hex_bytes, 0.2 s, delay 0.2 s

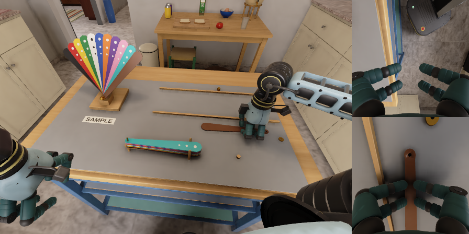R 249 453 344, 0 100 0, -11 0 -99, 9, tips 19 -12 109, 19 13 108, -19 14 109, -19 -14 109. L -267 371 116, 0 100 0, -11 0 -99, 28, tips 19 22 109, 19 -22 108, -19 -22 109, -19 23 109. Head -24 48. Camera 459, 0 74 67, 100 0 0

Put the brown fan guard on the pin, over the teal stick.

7688306877FB803679FFF8008008008008008008008008008008008008027F8802800800800BF2800800800800800800800800800800800800800800
